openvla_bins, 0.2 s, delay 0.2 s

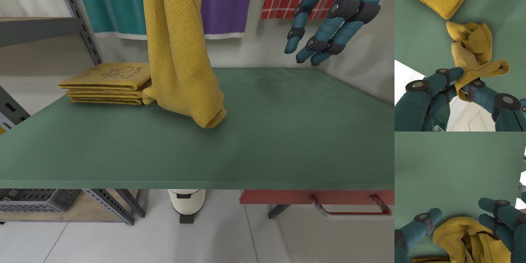R 168 -135 214, -13 74 66, -7 66 -75, 46, tips 0 -32 145, 12 31 147, -12 31 147. L -49 -180 116, -1 62 79, 87 -38 31, 0, tips 0 8 146, 12 -4 148, -12 -3 147. Base. Head 0 42. Camera 1046, 0 -74 -67

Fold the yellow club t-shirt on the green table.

128 128 128 128 128 128 94 128 128 128 128 128 128 128 128 128 129 108 119 138 133 133 0 128 128 128 128 128 128 128 128 128 128 128 128 128 128
